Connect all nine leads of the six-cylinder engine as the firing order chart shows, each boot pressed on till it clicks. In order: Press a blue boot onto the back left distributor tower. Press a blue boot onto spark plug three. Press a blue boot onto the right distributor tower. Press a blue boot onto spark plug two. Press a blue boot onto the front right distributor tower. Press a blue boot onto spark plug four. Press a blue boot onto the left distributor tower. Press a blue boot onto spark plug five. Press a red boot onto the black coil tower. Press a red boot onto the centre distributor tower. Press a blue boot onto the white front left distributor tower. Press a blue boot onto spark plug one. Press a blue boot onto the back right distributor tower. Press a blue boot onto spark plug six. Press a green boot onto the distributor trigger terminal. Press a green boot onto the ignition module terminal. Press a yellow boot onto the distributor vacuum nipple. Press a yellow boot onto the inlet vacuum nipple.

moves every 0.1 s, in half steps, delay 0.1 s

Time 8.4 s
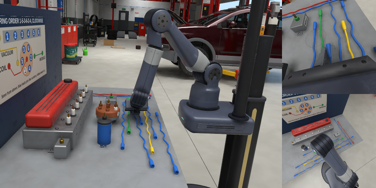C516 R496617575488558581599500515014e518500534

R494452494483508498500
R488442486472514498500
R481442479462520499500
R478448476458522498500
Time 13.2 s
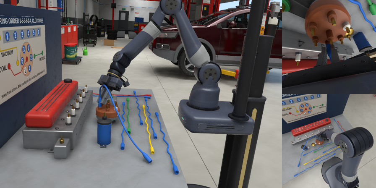C516 R458595533464581453580500440014e532481561

hold
hold
hold
hold
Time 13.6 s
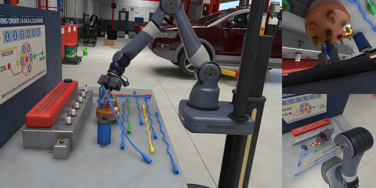C516 R458595533465581453580500440014e532481561

hold
hold
hold
hold
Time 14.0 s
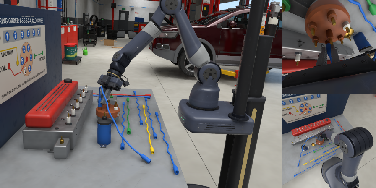C516 R458595533465581453580500440014e532481561

hold
R501494501499500501510
R501494501499500501509
hold
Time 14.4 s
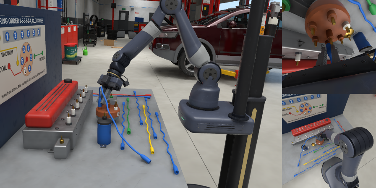C516 R458594533464581453580500440020e532481561

hold
R504498504
R507490507
R513476512
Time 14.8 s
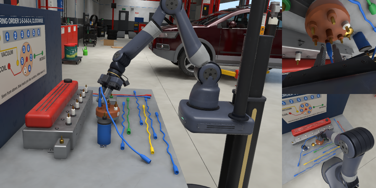C516 R458594533464581453580500440023e533481561

R520462522501502499500
R527450526504506496500
R534448522510512493500
R538454512517518486500
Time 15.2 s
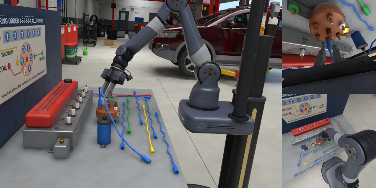C516 R462586537464582455579500438023e540476563

R542462496521526478500
R542470482522532474500
R543476469522534474500
R543480461521534473500
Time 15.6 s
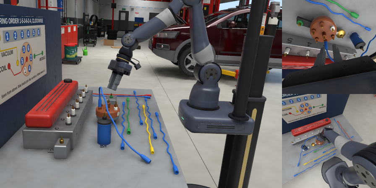C516 R471578537470592473566499425023e554470559

R546482450519536471500
R544488443518536470500
R544494434513536469500
R542496424511538469500
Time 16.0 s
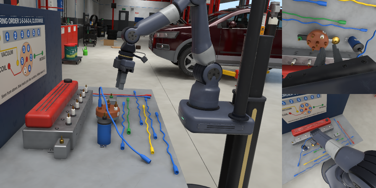C516 R481574526486599494543500410023e556470552

R539502416508538469500
R538508409505538469500
R538514403504538467500
R536520399502538469500
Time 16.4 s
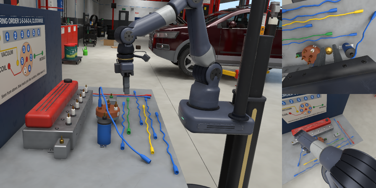C516 R490575507509600502516500401023e549474542

R532528397498540470500
R530536393495542470500
R528542396494542472500
R526550403492542476500
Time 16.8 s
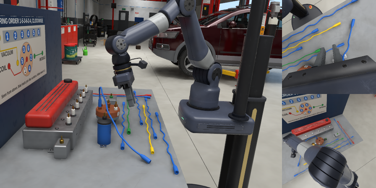C516 R497581484532595496486501401023e539484530

R526560409490542476500
R525564416487540479500
R523566430487538482500
R519558449488534486500
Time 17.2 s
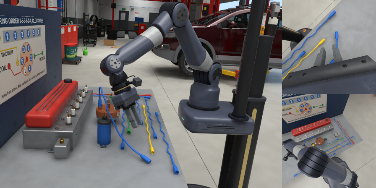C516 R503594463545587479456501410023e531495520

R512542467490524490500
R507524481494514494500
hold
R501502501
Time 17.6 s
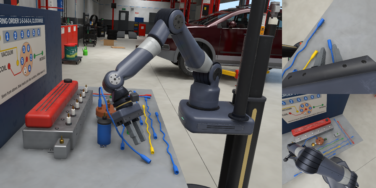C516 R506603455547581466441501419023e528500516

hold
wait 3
R500498503
hold
hold
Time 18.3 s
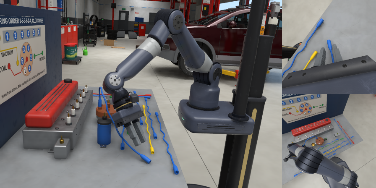C516 R506604455547581466441500420023e528500516

R507506498499500499500
R514518494497500497500
R521532490497500497500
R525540485496500496500
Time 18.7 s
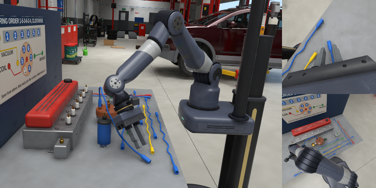C516 R508607454548580465441500420023e528502515

R522540488
R515534493499498499500
R508524497
R503512500
